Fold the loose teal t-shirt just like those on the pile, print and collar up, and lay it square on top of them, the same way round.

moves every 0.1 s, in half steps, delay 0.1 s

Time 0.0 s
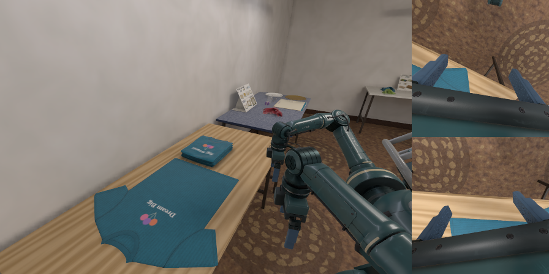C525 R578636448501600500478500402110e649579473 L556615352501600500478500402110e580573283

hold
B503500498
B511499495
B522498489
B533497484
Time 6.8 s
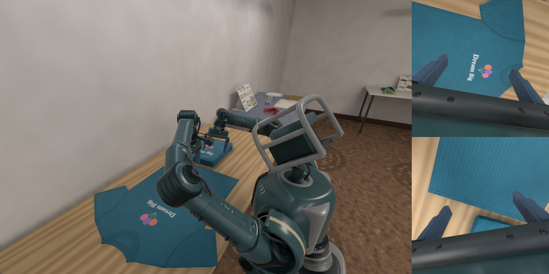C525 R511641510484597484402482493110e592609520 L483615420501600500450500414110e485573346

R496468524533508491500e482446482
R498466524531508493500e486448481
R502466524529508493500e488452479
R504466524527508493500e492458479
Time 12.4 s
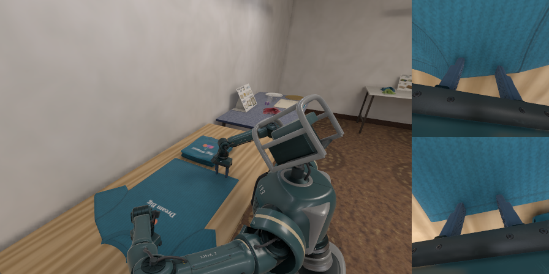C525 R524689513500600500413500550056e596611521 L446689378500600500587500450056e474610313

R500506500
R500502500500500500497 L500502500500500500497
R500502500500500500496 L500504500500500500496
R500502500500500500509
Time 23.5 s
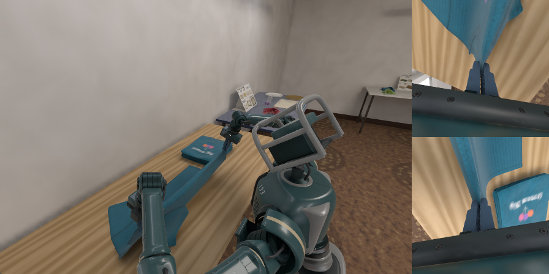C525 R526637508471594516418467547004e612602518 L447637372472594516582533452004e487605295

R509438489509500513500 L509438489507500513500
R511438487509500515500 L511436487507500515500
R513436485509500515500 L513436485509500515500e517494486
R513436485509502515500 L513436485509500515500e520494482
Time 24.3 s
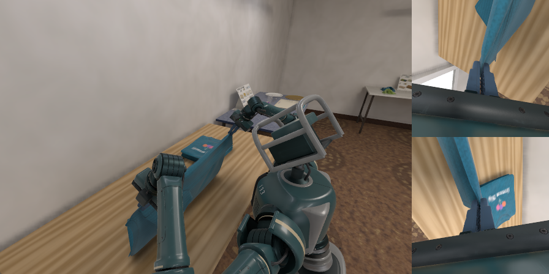C525 R532609502452583528428445542004e619597515 L453609365452583528572555458004e494604289

R522440482509500515500 L522440480509500515500
R522442482509500515500 L522442482509500515500
R522446482509500515500 L522444482509500515500
R524448482511500515500 L522448484509500515500
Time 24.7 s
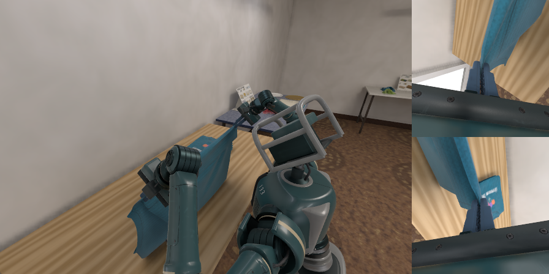C525 R536596498443575533435434538004e622595513 L458596361443575533565566463004e496604287

R524452484509500515500e504498498 L524452484509500515500
R522456484509500515500e500500500 L524456484507500515500
R521460486507500513500e502498498 L522460484507500513500e502502498
R524462484505500511500 L522462484507500511500e498502502
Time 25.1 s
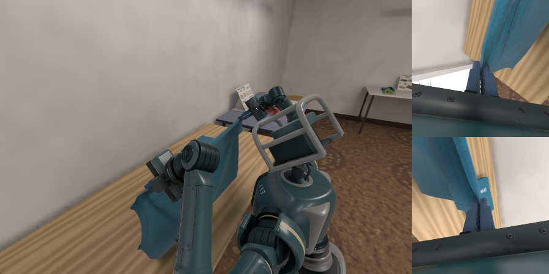C525 R541586494435566537442425533004e623595513 L463586358435567537558575466004e498603285

R524462484505502509500 L522462484505500509500
R524464484507502509500e494492499 L524462484505500509500
R523464486505500509500 L524464484505500511500
R521466486505500509500 L524466484505500511500
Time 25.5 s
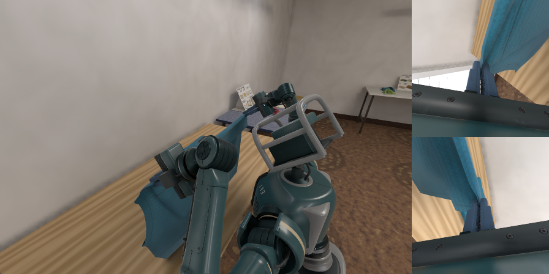C525 R547578490431560540448420530004e623593512 L468578354431560540552580470004e498603285

R524466484505500511500 L524466484505500511500e498496504
R526468484505500511500 L524466484505500509500
R526470484505500511500 L524470484505500509500
R524470484507500509500 L526470484505500511500
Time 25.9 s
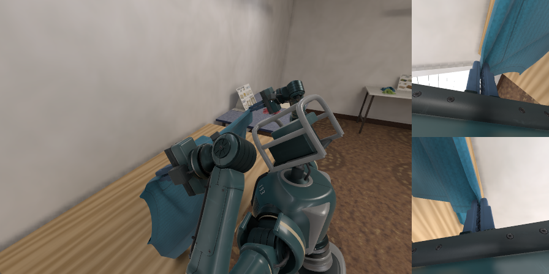C525 R552571487427553542454415527004e624591511 L473571351427554543546584473004e498602286

R524472484507500509500e496492498 L524472482505498511500
R526474484505500509500e496494498 L524474484505498509500
R525476486505500511500 L526476484507500509500
R526478484505500511500 L526478484507500511500e500500500
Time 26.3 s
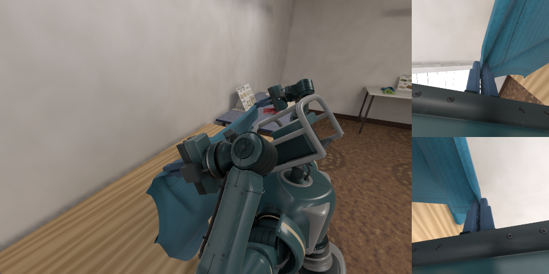C525 R557565484423547544460411523004e624590510 L478565347423547544541588477004e499600285

R526480484505500511500 L526480482505500511500
R525482486505502509500 L523482486503500508500
R521488490505502507500 L519486490503500506500
R513492491504500504500 L513492491504500504500
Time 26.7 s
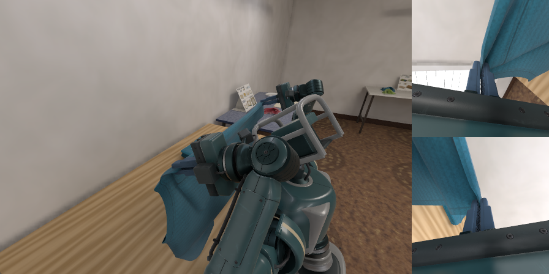C525 R563560480420539546466408520004e625589508 L484560344421540546534592480004e500600285

hold
hold
L500500500
hold
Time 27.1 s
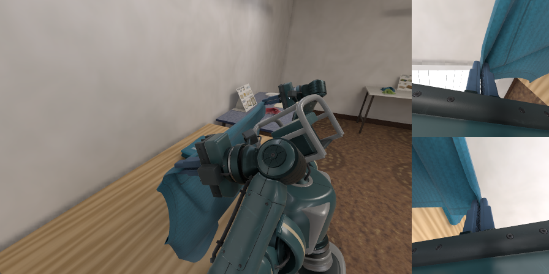C525 R564560480420538546467407519003e626588508 L485560343420538547533592481004e500600285

hold
hold
hold
hold
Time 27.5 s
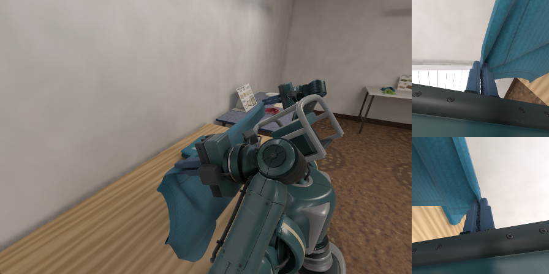C525 R564560480420538546467407519003e626588508 L485560343420538546533592481004e500600285

R502500500
hold
hold
hold
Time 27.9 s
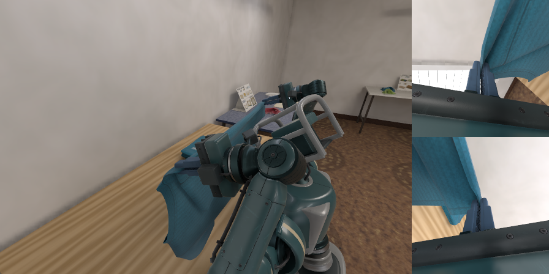C525 R564560480420538546467407519003e626588508 L485560343420538546533592481004e500600285

hold
hold
hold
hold
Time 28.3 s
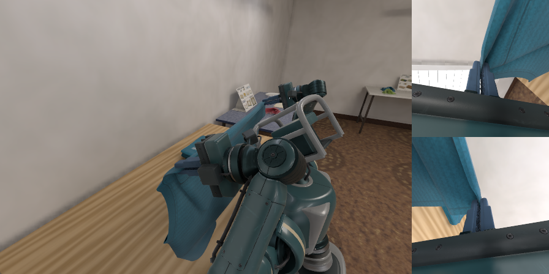C525 R564560480420538546467407519003e626588508 L485560343420538546533592481004e500600285

hold
hold
hold
hold
hold
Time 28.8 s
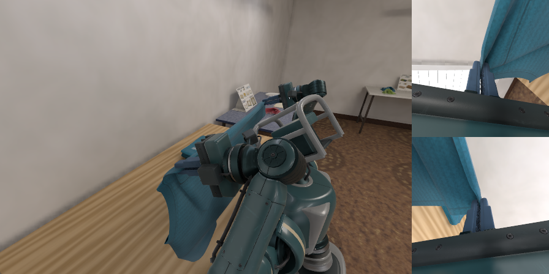C525 R564560480420538546467407519003e626588508 L485560343420538546533592481004e500600285

hold
hold
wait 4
R498506502 L498506502
R496512504 L496512504
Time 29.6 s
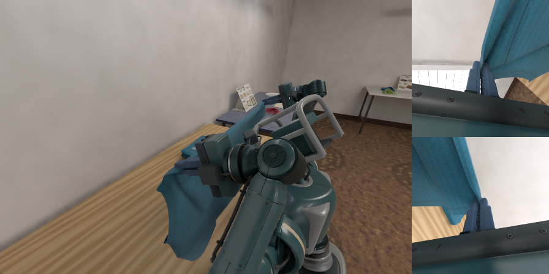C525 R564560480420538546467407519003e626588508 L485560343420538546533592481004e500600285

R491518505 L491518505
R487522507 L487522505
R485524509498500498500 L485524509498500500500
R483526510 L483526510498500498500
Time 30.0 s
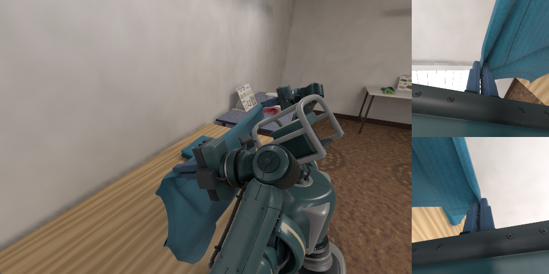C525 R562564481420538546467407519003e626591509 L483564344420538546533592481004e500603284

R481528512498500498500 L481528510498500498500
R481528512498500496500 L479530510498500496500
R477530514497500494500 L477530514499500494500
R472532517497500494500 L472532515497500494500
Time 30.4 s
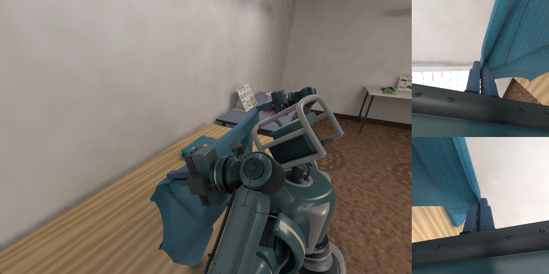C525 R558570483421541546465409520003e626594511 L479570347421541546535591480004e500607283

R468534519497500494500 L468532517497500494500
R466534519497500494500 L466534519497500494500
R464534521497500494500 L464534521497500494500
R464534523497500494500 L462534522495500493500
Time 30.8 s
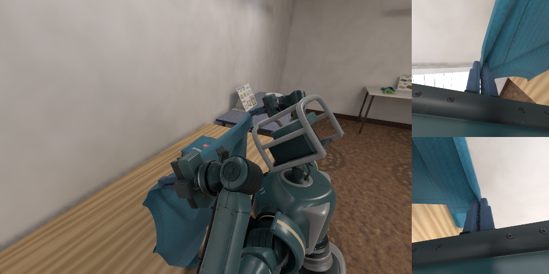C525 R551577487423546544460411523003e625598513 L472577351423546545540589477004e500611282

R462534522497500494500 L460534522495500493500
R462534522497500494500 L462536522497500494500
R464536523497500494500 L464536521497500494500
R464536521497500494500 L464536521497500494500
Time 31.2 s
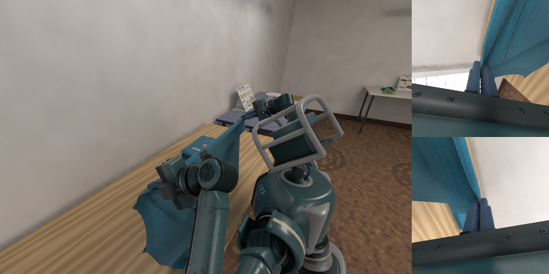C525 R543585492426551543456414525003e623601515 L464585356426551543545586474004e499613282

R464536521495500493500 L464536521497500494500
R464536521495500491500 L464536521495500493500
R466536521495500491500 L464536521495500491500
R464536521495502491500 L464536521495500491500
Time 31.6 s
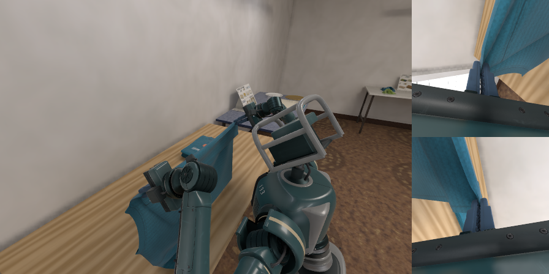C525 R535593496429557541451418528003e621603516 L456593360429557541549582471004e497613283

R464536521497500494500 L464538521495500491500
R464538521497500494500 L464538521497498492500
R464538523495500491500e488500503 L464536521497498494500
R464538521495500491500 L464538521495500493500e491494507
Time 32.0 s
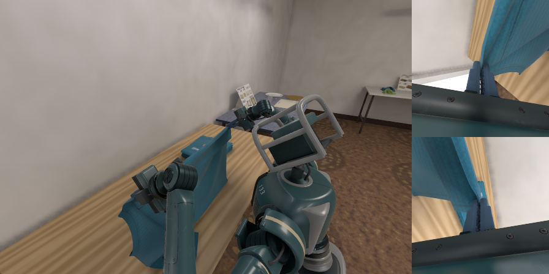C525 R527601501432562539446422531003e618604517 L448601365433563539555578469004e495613285

R466536521497500492500 L464540519495500491500e491490509
R466538521495500491500 L466538519495500491500
R466538521495500493500 L466538521495500491500
R466540519495500493500 L466538521497500492500
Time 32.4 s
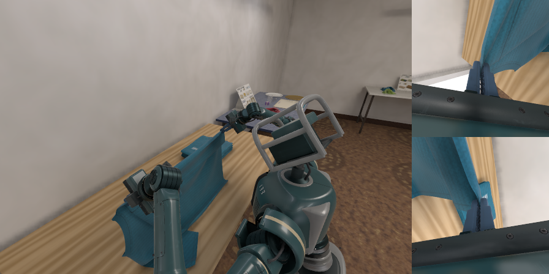C525 R519610506437568537441427534003e614604518 L440610369437568536559573466004e492611288

R466540519497500492500 L466540519497500494500
R466538519497500492500 L466540519495500493500
R466538521495500491500 L466540519495500491500
R466540521495500491500 L468540519495500491500
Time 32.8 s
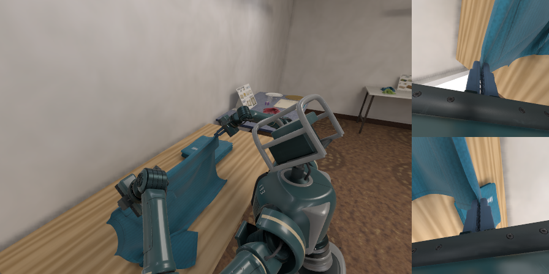C525 R511619510441573534437432536003e609604519 L433619374441573534563568464004e488611291

R468540519497500494500 L466540519497500494500
R468538517497500494500 L468538519497500494500
R477530514497500494500 L477530514497500494500
R485520509 L483518508
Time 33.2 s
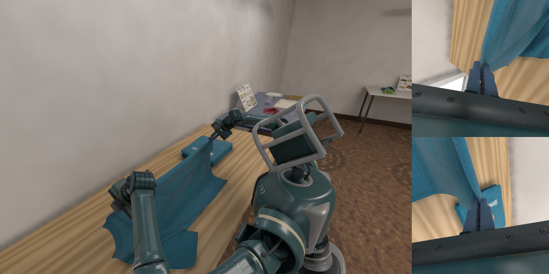C525 R504627514445577532433437538003e603605520 L425628378445578532567563461004e484610296

R493508505 L494508503498500498500
hold
hold
hold
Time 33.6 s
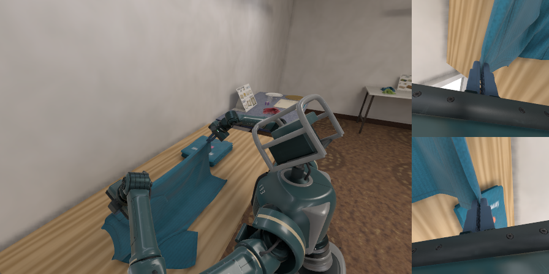C525 R502630516446578531432438539003e601606520 L423630379447579531568561460004e483610298

hold
hold
L500498498
hold
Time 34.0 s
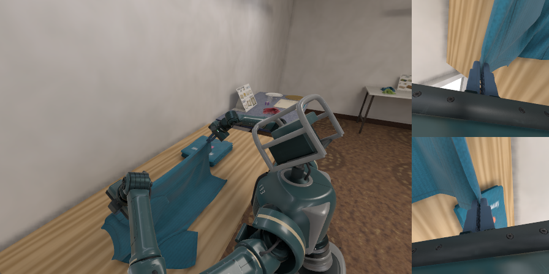C525 R502630516446578531432438539003e601606520 L423630379447579531568561460004e483610298

hold
hold
hold
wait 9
B509500500
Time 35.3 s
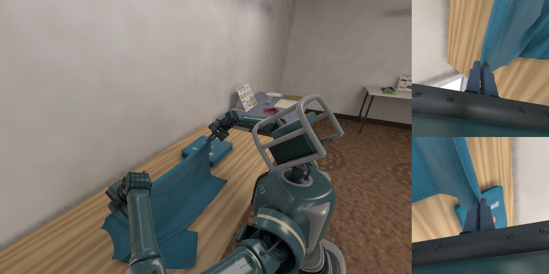C525 R502630516446578531432438539003e601606520 L423630379447579531568561460004e483610298

B525500500
R496504502498502498500 B540500500
B547500500
B544500500
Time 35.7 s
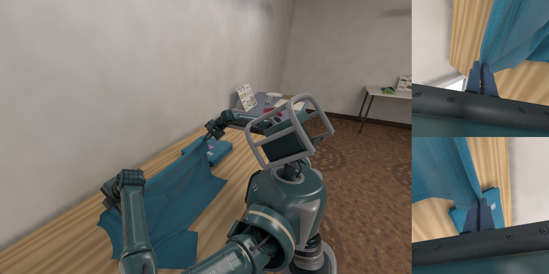C525 R494630520446579531432438539003e593606524 L415630384447579531568561461004e475610302

R502498500 B533500500
B516500500
hold
hold
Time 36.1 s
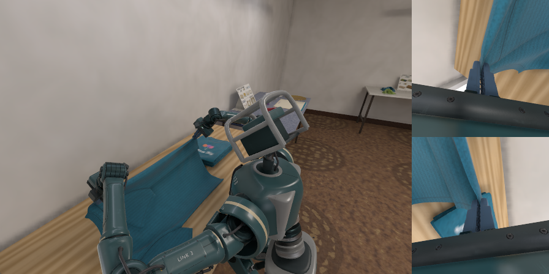C525 R480630528447579531432439540003e580605532 L402630391447579530569561460004e462610310

hold
hold
hold
hold
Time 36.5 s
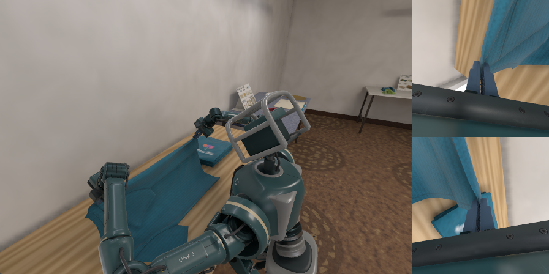C525 R482630527447579531432438540003e580606531 L403630391447579531568561460004e463610309

hold
hold
hold
hold
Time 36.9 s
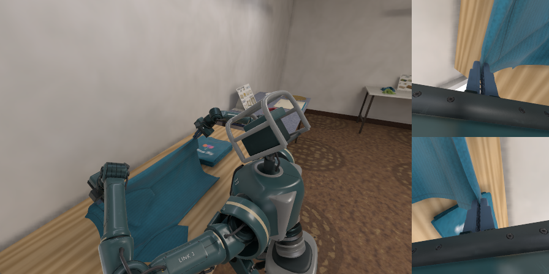C525 R482630527447579531432439540003e580606531 L403630391447579531568561460004e463610310

hold
hold
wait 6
R491510505498500498500 L491510505498500498500
R481522510 L481522510
